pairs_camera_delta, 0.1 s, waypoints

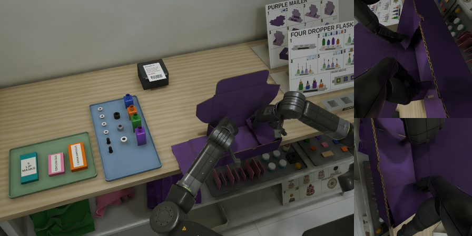R 350 43 1277, 37 50 79, -81 -24 53, 96, tips 15 -12 123, 21 105 124, 4 107 125, -13 106 121, -28 104 102. L 164 67 1291, -34 19 92, -79 48 -39, 0, tips 16 -39 123, 17 -50 125, 6 -45 63, -10 -42 56, -22 -42 51. Base. Camera 1838, 2 -68 -73

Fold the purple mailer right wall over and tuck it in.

R: position x=-1 y=-2 z=+5 rotation rx=+0.7 ry=-2.2 rz=-2.7 grip=-9 thumb thumb_x=+0 thumb_y=+10 thumb_z=+1 index index_x=+0 index_y=-10 index_z=+1 middle middle_x=+0 middle_y=-6 middle_z=+0 ring ring_x=+0 ring_y=-6 ring_z=+0 little little_x=+0 little_y=-3 little_z=+2 | L: position x=+1 y=+7 z=+6 rotation rx=-1.1 ry=+0.5 rz=+0.0 grip=+1 thumb thumb_x=+6 thumb_y=-30 thumb_z=-15 index index_x=+9 index_y=+39 index_z=-26 middle middle_x=+0 middle_y=+0 middle_z=+0 ring ring_x=+0 ring_y=+0 ring_z=+0 little little_x=+1 little_y=+1 little_z=+1 | base forward=-1 left=+1 turn_left=+0.0
